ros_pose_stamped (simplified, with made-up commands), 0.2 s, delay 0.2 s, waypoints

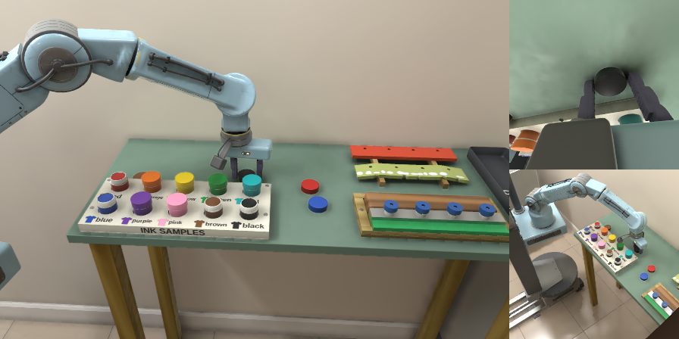R 447 -526 14, 1 0 -100, 9 -100 0, 45. Base. Camera -274 -748 535, 80 20 -56, 24 -97 0
pose: {position: {x: 0.4472, y: -0.5263, z: 0.0135}, orientation: {x: 0.999, y: 0.047, z: 0.003, w: 0.001}}
gripper: {position: 0.0455}
base: {forward: 0.0000, left: 0.0000, turn_left: 0.000}

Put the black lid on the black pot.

pose: {position: {x: 0.4473, y: -0.5262, z: 0.0140}, orientation: {x: 0.999, y: 0.047, z: 0.005, w: 0.004}}
gripper: {position: 0.0375}
